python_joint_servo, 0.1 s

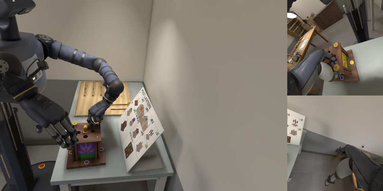R joints 94 95 -63 126 82 -90 45, 400 -421 417, 0 0 -100, 97 -26 0, 96, tips 15 -12 123, 21 106 124, 4 106 125, -13 107 122, -28 104 102. L joints 70 13 -80 81 106 -85 -80, 427 -44 170, 0 0 -100, 82 57 0, 22, tips 17 -28 124, 24 -64 125, 6 -65 125, -10 -43 56, -22 -41 51. Torso joints 764. Base. Camera 614 -836 817, 5 87 -50, 99 1 11
right.servo_j([1.647, 1.657, -1.092, 2.205, 1.433, -1.568, 0.778])
right.gripper.move(0.096)
right.move_thumb(0.015, -0.012, 0.123)
right.move_index(0.021, 0.106, 0.124)
right.move_middle(0.004, 0.106, 0.125)
right.move_ring(-0.013, 0.107, 0.122)
right.move_little(-0.028, 0.104, 0.102)
left.servo_j([1.229, 0.226, -1.392, 1.418, 1.857, -1.491, -1.393])
left.gripper.move(0.022)
left.move_thumb(0.017, -0.028, 0.124)
left.move_index(0.024, -0.064, 0.125)
left.move_middle(0.006, -0.065, 0.125)
left.move_ring(-0.010, -0.043, 0.056)
left.move_little(-0.022, -0.041, 0.051)
torso.move(0.764)
base.move(0.000, 0.000, 0.000)

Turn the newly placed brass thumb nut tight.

right.servo_j([1.647, 1.660, -1.093, 2.206, 1.433, -1.565, 0.777])
left.servo_j([1.200, 0.363, -1.392, 1.623, 1.735, -1.218, -0.944])
left.gripper.move(0.027)
left.move_thumb(0.017, -0.026, 0.125)
left.move_index(0.024, -0.067, 0.125)
left.move_middle(0.006, -0.067, 0.125)
left.move_little(-0.021, -0.041, 0.052)
